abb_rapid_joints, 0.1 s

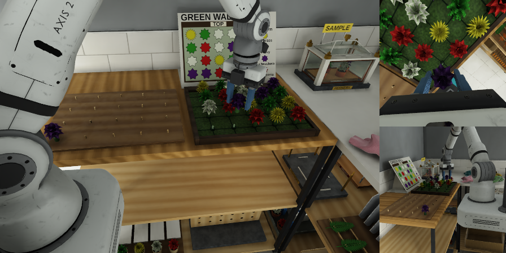R joints 54 35 99 0 46 -11, 387 -447 119, 0 -1 -100, -68 -74 0, 51. Torso joints 512. Base. Camera -199 -246 499, 78 -7 -62, -8 -100 2
MoveAbsJ [53.8,34.5,99.1,0.0,45.9,-11.2], vmax, fine, tool0;
g_MoveTo 51.2;
Set_torso [512.3];
Set_base [0.0,0.0,0.0];

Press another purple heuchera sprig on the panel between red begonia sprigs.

MoveAbsJ [53.7,34.4,99.2,-0.1,45.8,-11.0], vmax, fine, tool0;
g_MoveTo 40.2;
